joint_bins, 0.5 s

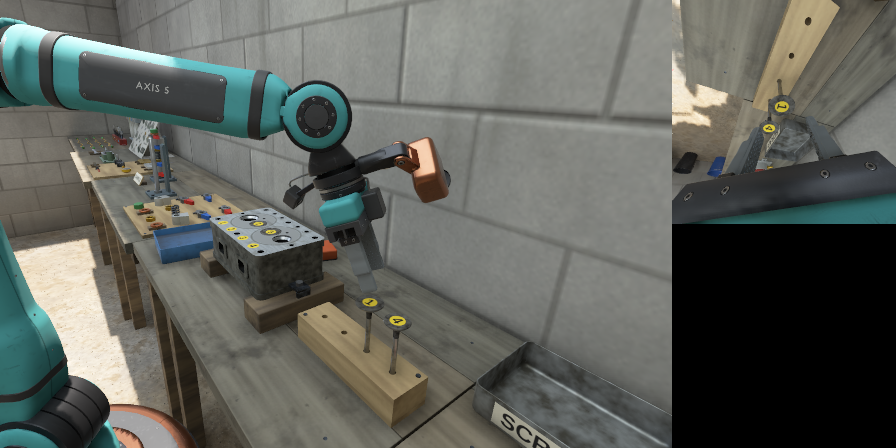R joints 42 -11 109 -6 61 15, 462 -392 989, 20 -31 -93, 82 57 0, 60. Camera 114 -705 1233, 62 70 -35, 76 -66 3

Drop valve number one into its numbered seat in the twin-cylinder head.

127 129 139 127 116 130 116
